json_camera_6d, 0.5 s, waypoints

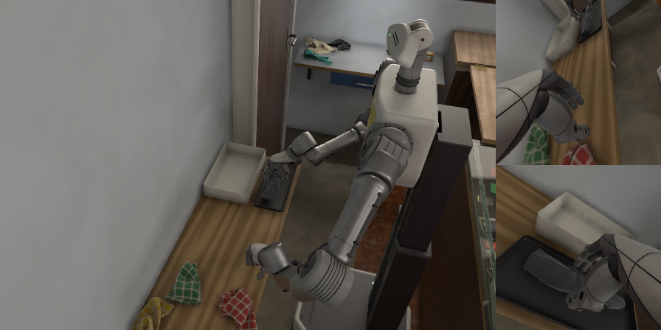R 122 63 1935, -1 82 58, -95 -20 26, 54, tips 13 16 134, 25 86 135, 7 86 135, -11 87 131. L 35 363 1541, -18 76 62, 23 64 -73, 39, tips 14 -23 134, 25 -79 135, 7 -79 135, -12 -79 131. Base. Camera 1371, 1 -75 -66
{"right": {"position": [0.122, 0.063, 1.935], "rotation": [-0.323, 0.542, -0.776, -0.946, -0.197, 0.256], "gripper": 0.054, "thumb": [0.013, 0.016, 0.134], "index": [0.025, 0.086, 0.135], "middle": [0.007, 0.086, 0.135], "ring": [-0.011, 0.087, 0.131]}, "left": {"position": [0.035, 0.363, 1.541], "rotation": [0.956, -0.009, 0.294, 0.230, 0.645, -0.729], "gripper": 0.039, "thumb": [0.014, -0.023, 0.134], "index": [0.025, -0.079, 0.135], "middle": [0.007, -0.079, 0.135], "ring": [-0.012, -0.079, 0.131]}, "base": [0.000, 0.000, 0.000]}

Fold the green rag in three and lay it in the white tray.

{"right": {"position": [0.139, 0.018, 1.868], "rotation": [-0.317, 0.568, -0.760, -0.948, -0.210, 0.239], "gripper": 0.054, "thumb": [0.013, 0.016, 0.134], "index": [0.025, 0.086, 0.135], "middle": [0.007, 0.086, 0.135], "ring": [-0.011, 0.087, 0.131]}, "left": {"position": [0.035, 0.363, 1.541], "rotation": [0.956, -0.009, 0.294, 0.230, 0.645, -0.729], "gripper": 0.039, "thumb": [0.014, -0.023, 0.134], "index": [0.025, -0.079, 0.135], "middle": [0.006, -0.078, 0.135], "ring": [-0.012, -0.079, 0.131]}, "base": [0.000, 0.000, 0.000]}
